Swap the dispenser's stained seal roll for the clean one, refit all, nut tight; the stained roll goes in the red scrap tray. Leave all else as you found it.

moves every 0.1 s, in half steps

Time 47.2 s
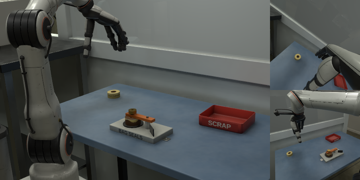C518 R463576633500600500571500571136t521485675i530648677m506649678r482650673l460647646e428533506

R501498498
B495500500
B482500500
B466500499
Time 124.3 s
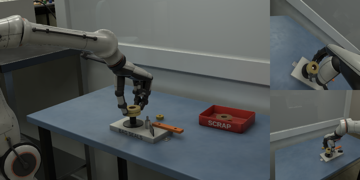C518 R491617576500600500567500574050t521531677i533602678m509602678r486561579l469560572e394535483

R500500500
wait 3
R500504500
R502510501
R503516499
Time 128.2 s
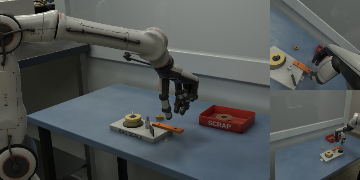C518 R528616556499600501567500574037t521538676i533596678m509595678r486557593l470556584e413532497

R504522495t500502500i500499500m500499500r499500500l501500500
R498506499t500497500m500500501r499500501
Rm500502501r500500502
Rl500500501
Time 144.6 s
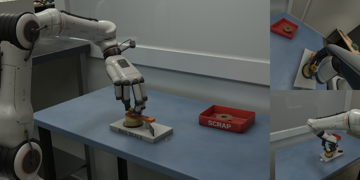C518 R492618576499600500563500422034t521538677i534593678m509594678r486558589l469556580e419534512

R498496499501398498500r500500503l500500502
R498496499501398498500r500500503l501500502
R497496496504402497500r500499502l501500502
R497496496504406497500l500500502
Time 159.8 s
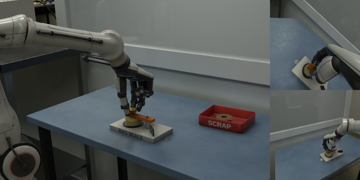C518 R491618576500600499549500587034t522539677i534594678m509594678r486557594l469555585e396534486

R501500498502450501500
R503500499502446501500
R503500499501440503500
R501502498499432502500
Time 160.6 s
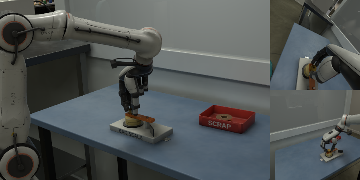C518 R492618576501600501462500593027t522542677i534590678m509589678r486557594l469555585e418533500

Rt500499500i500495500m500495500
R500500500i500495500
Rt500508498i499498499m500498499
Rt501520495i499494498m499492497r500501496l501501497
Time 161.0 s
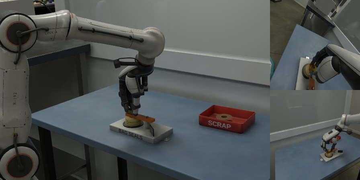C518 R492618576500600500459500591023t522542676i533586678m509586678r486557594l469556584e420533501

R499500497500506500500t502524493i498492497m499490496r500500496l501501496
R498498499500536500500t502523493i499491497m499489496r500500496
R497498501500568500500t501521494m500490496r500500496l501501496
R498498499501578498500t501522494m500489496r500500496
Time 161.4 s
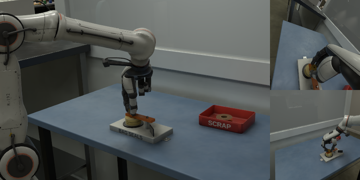C518 R491618576499600500492500600020t521544676i534585677m509586678r486557588l470557579e413532498

R498498499501572498500t502527491i498490496m500487494r500501496l501501497
R498498499502566496500t503530490i498488496m499486494r500501496l500501497
R498498499502560496500m499485493r500501496l500501497
R498498499499556497500i498489496r499501496l500501497
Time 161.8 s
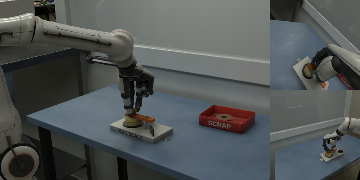C518 R491618576499600500540501592019t521545676i534585677m509586678r486558583l470558575e399533490

R498498499499552497500r499501497l500501497
R498498499501548498500
R498498499501544498500r500502498
R500498500499542497500
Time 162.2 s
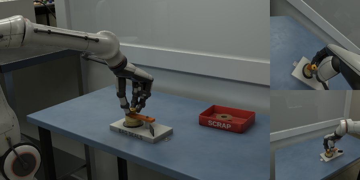C518 R491618576499600500566501575019t521545676i534585677m509586678r486559580l469559573e395534484

R500498500499542497500
R500498500499544497500
R500498500500546500500
R500498500500548500500
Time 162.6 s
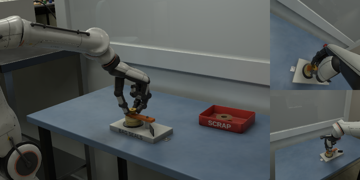C518 R491618576499600501589501545019t521545676i534585677m509586678r486560580l469559573e395535481

R498498499498552499500
R500498500498562499500
R501498498498572499500
R501498498498578499500
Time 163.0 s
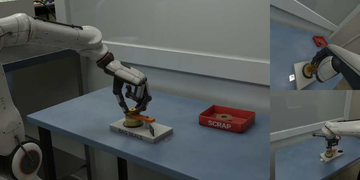C518 R491618576500600501600500504019t522546676i534586677m509587678r486560580l469559573e402533485

R500498500497588501500
R501498498497598501500
R501498498497602501500
R501496498496602503500
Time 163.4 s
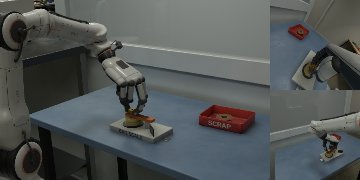C518 R491618576501600501572500430019t522546676i534586677m509586678r486560580l469559573e413533503

R501496498498602504500
R501498498499602502500
R499498497499604502500
R499496497500602504500
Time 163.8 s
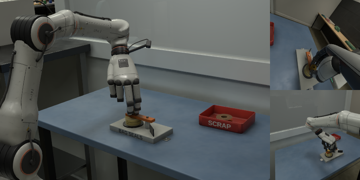C518 R492618576502600500502500400019t522545676i534586677m509586678r486560580l469559573e426538522

R499498497500602504500
R499498497501596503500t501520493i498492497m499489495
R497496496501564503500t500506499i499498500m500497499
R497496496501528503500t500499500i500501500m500501500
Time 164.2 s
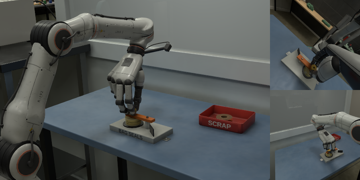C518 R492618576500600500447500415021t522544677i534586678m509587678r486560580l469559573e437544529

R496498498502502501500t500499500i500501500m500502500
R498498499502478501500t500499500i500502500m500502500
R498498499500442500500t500499500i500503500m500502500
R499498497500412500500t500496499i500506500m500506500r500499502l500499502
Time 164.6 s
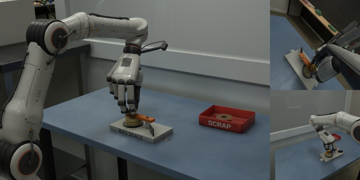C518 R491618576500600500472500404026t522542677i534589678m509589678r486560580l469559573e435542528

R499498497498400499500t499496499i500506500r500499505l501497504
R499496497498398499500t499497500r500499505l501496505
R498496499499398497500i500501500r500498509l501498507
R498496499501396498500l500499504
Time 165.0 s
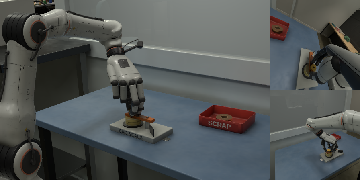C518 R491618576499600500546500411035t521538677i534594678m509594678r486558588l470555580e422536517

R498498499501398498500t500501500r500499506l500500503
R499496497501398498500l500500503
R498496499501398498500r500500503
R498496499504400497500l501500503
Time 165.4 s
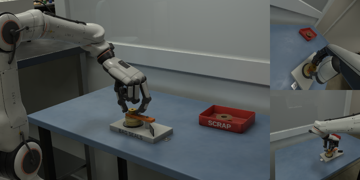C518 R492618576499600499592501460034t521539677i534594678m509594678r486557593l469555583e410532497

R499498497504406497500
R499498497504414497500
R499498497503424499500
R499496497503434499500
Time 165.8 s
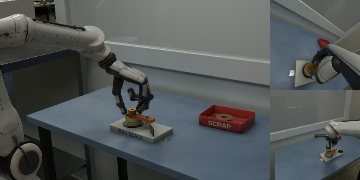C518 R491619576499600498597502524034t521539677i534594678m509594678r486557594l470555585e400534483

R501496498504444497500
R501498498504450497500
R502498496503454499500
R501498498503456499500
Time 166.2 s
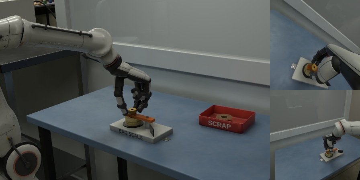C518 R491618576500600499577501563034t521539677i534594678m509594678r486557594l470555585e395535482

R503498499503458499500
R503500499502458501500
R501500498502456501500
R501500498502454501500
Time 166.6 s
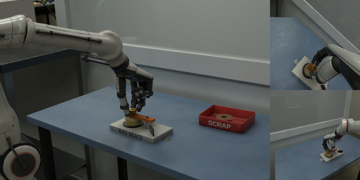C518 R491618576500600499553501585034t521539677i534594678m509594678r486557594l470555585e395534485

R503498499502452501500
R503498499502448501500
R501500498501442503500
R503500499501434503500
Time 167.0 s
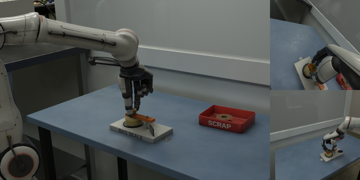C518 R491618576501600500513500599034t521539677i534594678m509594678r486557594l470555585e402533492

R502500501501428503500
R503502499499422502500i500501500
R503502499499434502500t500506500i500495500m500494500
R503502499498460504500t500510500i500490500m500490500
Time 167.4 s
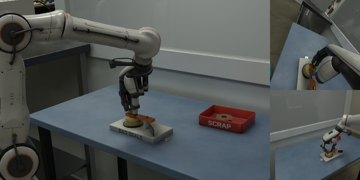C518 R492618576501600501464500593029t522541677i534592678m509591678r486557594l470555585e417533500

R501500498498482504500t500505499i500499500m500498499r500500499l500500499
R498500499499494502500t501513496i499498499m500497498r500500496l500501497
Rt502523492i498494497m500494496l501500496
Rt503528490i498489496m499490495r500500496l501501496
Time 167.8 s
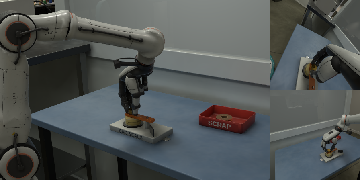C518 R492618576501600500459500591021t522545676i533588677m509587676r486557591l470556582e420533501

R499498502r500500496l501501496
R499498502500524500500t503528490i499489497m499489496r500500496
R497496501500558500500m500490497r499501496l500501497
R497496501502576501500t501527491r499501496l500501497
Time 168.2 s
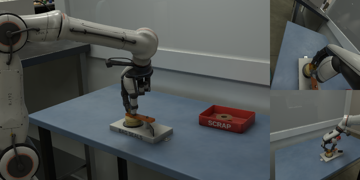C518 R492618576499600499485501599019t522546676i534588677m508586676r486557585l470557577e415533499

R497498501503578499500r500501496l500501497
R497498501502570496500r500501496l500501497
R497496501502564496500
R499498502502558496500r499502498l500501498
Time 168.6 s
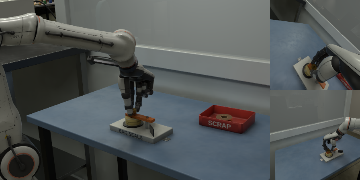C518 R491618576499600500536501593019t522547676i534588677m508586676r486558581l469559574e400533491

R499498502499554497500
R499498502499548497500
R499498502502546496500r500502498
R499498502502544496500
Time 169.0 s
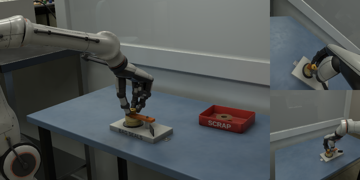C518 R491619576499600500567500574019t522547676i534588677m508587676r486561580l469559573e395534484

R499498502499542497500
R501498503498542499500
R501498503500544500500
R502498501501548498500
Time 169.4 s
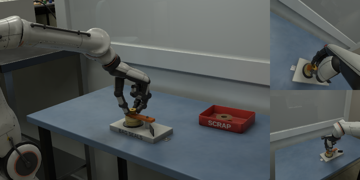C518 R491619576499600501588501548019t522547676i534588677m508587676r486561579l469559572e395535481

R502498501499552497500
R502496501498556499500
R502496501498566499500
R502496501498574499500
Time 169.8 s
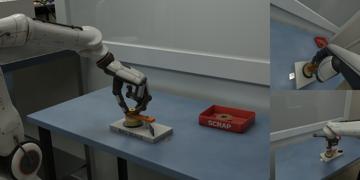C518 R491619576500600501599500511019t522547676i534588677m508587677r486561579l469559572e401534483

R502496501498586499500
R503496499499596502500
R503496499499602502500
R503496499497602501500
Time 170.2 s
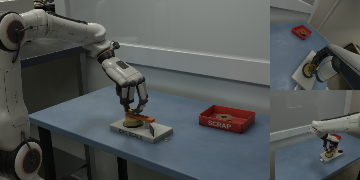C518 R491619576501600501577500436019t523547676i534588677m508587677r486561579l469559572e412532500

R503496499497602501500
R504496497498602504500
R502496496498604504500
R500496496499604502500
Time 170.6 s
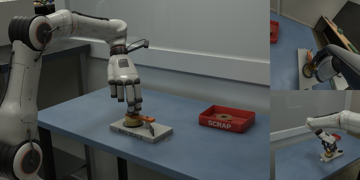C518 R491619576501600500510500401019t523547676i534588677m508586677r486561579l469559572e425537521

R500496496499602502500
R500498496501602503500t500524492m500491496
R500496496501578503500t500511497i499495499m500496499
R498496495501542503500t500499500i500501500m500501500
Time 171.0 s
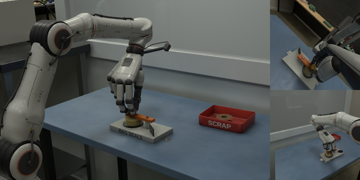C518 R492619576500600500449500414020t522545676i534588677m509586677r486561579l469559572e437543529

hold
R497498496500492500500t500500499i500502500m500502500
R499498497500458500500t500500499i500503500m500503500
R498498499500424500500t500498499i500504500m500504500
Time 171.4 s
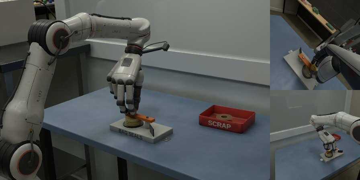C518 R492619576500600500465500406026t523543676i534591677m509589677r486561579l469559572e436543528

R498496499500404500500t500498500i500502500
R499496497499398497500
R499496497499396497500t500498500m500502500r500498505l501498503
R498496499501398498500t499498501i500501501m500502501r500498506l501497504
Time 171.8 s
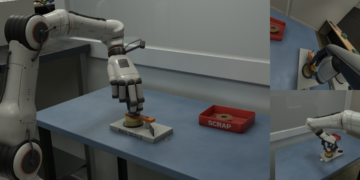C518 R491619576499600500531500405030t522541676i534592677m509592677r486560580l469559573e423537519

R500496500501400498500r500499504l501497507
R499496497501400498500m500501501r500498508
R499496497501400498500i500501500m500501500
R498498499504398497500r500499507l500500502
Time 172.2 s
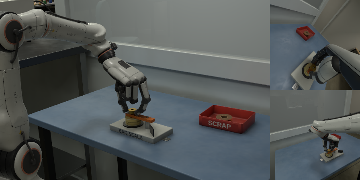C518 R492619576499600499593501462034t522539677i534594678m509594678r486557590l470556580e411532499

R498498499504404497500r500500503l500500502
R497496496504410497500r500500502l501500502
R499496497504420497500r500500501l501500503
R501496498504432497500
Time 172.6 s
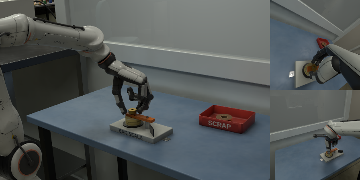C518 R491619576499600498597501526034t522539677i534594678m509594678r486557593l470556583e400534484

R501498498503440499500l500500502
R501496498504448500500
R502496496504454500500
R502498496503456499500
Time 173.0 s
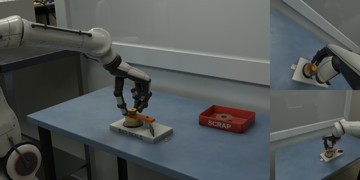C518 R491618576499600499579501561034t522539677i534594678m509594678r486557593l470556584e395535482

R501498498503458499500
R503498499503458499500
R503498499502458501500
R503500499502456501500
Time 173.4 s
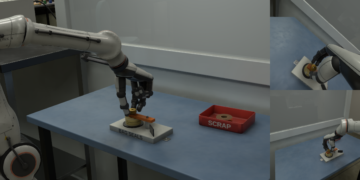C518 R491618576500600499555501583034t522539677i534594678m509594678r486557593l470556584e395534485

R501500498502454501500
R501498498502450501500
R503498499501444503500
R502500501501438503500
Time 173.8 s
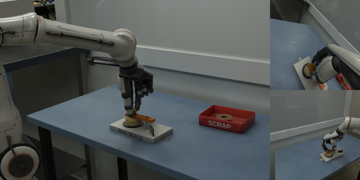C518 R491618576501600500524500597034t522539677i534594678m509594678r486557593l470556584e401533491

R502500501501430503500
R501500498499424502500
R503500499498428504500t500505500i500496500m500497501
R503500499498450504500t500506500i500494500m500491501
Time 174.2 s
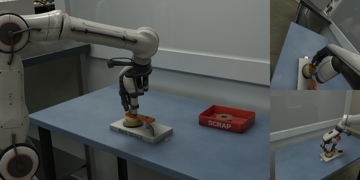C518 R491618576501600500466500594030t522541677i534592678m509593678r486557593l470556584e415533499

R501502498498474504500m500495500
Rt499500500i500494500m500494500
R500500500501498503500t500503499i500499500m500498499
Rt501512497i499496499m500494498r500500497l501500498
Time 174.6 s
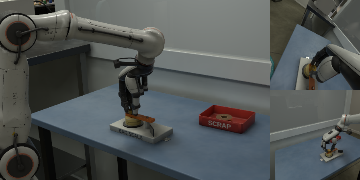C518 R492618576500600500459500591022t522543677i534587678m508586678r486557593l470556584e420533501

Rt501516496i499495498m500494497r500500496l501501496
R498498499500512500500t501516496m500493497r500500496
R498498499500544500500t501519494i499493497m500492496r500500496l501501496
R498498499500572500500t502522493i498492497m500490496r500500496l501501497
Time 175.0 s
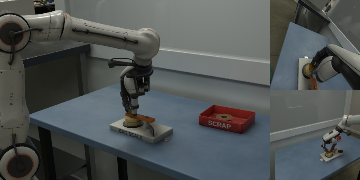C518 R492619576499600500480500598019t521546676i534586677m509586677r486557588l470557579e416533499

R498498499501578498500t502525492i498491497m499489496r500501496l501501497
R498496499501572498500t503529489i498488496m499486494r500501496l500501497
R497496501501564498500t504533487i498486495m499485493r499501496l500501497
R497496501502560496500t503531488r499501496l500501497
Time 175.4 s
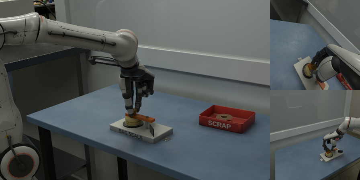C518 R492619576498600499532501595017t522547676i534585677m508585677r486558583l470558575e402533491

R497496501502554496500r499501497l500501497
R497496501502550496500t503530489r500501497
R500496500499548497500
R500496500499546497500t503529490i497487496m500486494r500502499l500500499
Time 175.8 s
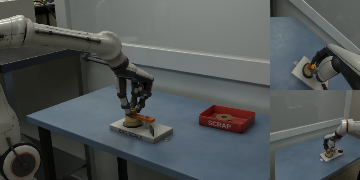C518 R491619576499600500565501576017t522547676i534585677m508586677r486559580l469559573e395534485

R500496500501544498500t503528490i497488496r499502499
R499496502501542498500t503527490
R499496502499542497500m500487494
R500496500498546499500t503526491i498488496
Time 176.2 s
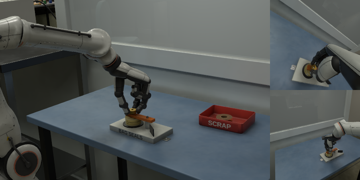C518 R491619576499600500583500555018t522547676i534586677m509586677r485561579l469559572e395535481

R500496500500550500500
R500496500500554500500
R500496500498564499500
R500496500498572499500
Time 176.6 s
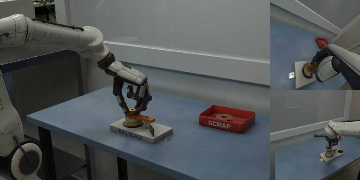C518 R491619576499600501600500509018t522547676i534586678m509586678r485561579l469559572e400534483

R502496501498580499500
R502496501497592501500
R502496501497600501500
R502496501497602501500
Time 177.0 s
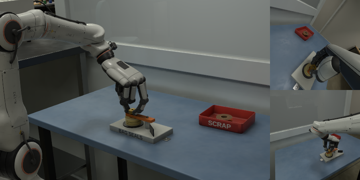C518 R491619576501600501581500442018t522547676i534586678m509586677r485561579l469559572e411532498

R501496498497602501500t502525491m499488495
R501496498499602502500
R501496498499602502500i497489496
R501496498498604504500i497488496
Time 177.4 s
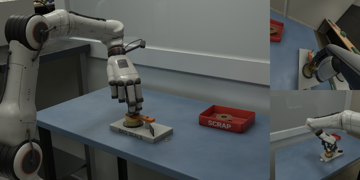C518 R491619576501600500518500402018t523547676i534586678m508586677r485561579l469559572e423537519

R499496497500604504500
R499496497501602503500
R499496497501588503500t501516495i499493497m500493497
R499496497501558503500t500503500i500499500m500499500
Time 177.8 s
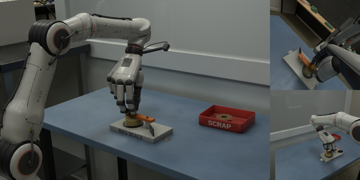C518 R492619576500600500451500413019t523546676i534586677m508586678r485561579l469559572e436543529

R497496496502524501500t500499500i500501500m500501500
R497496496500498500500t500499500i500502500m500502500
R499496497500474500500t500499500i500502500m500502500
R498498499500438500500t500499499i500503500m500503500
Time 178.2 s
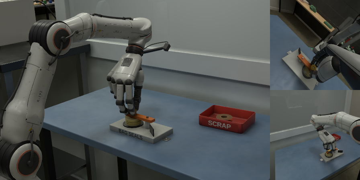C518 R492618576500600500459500409024t523543677i534588678m508588678r485561579l469559572e437543529

R498498499500408500500t499496499i500505500m500507500r500499502l501498503
R498496499500398500500t499495499r500499505l500499505
R499496497498398499500t499496500i500503500r501496507l501496506
R499498497499398497500t499499500r500498508l501498507
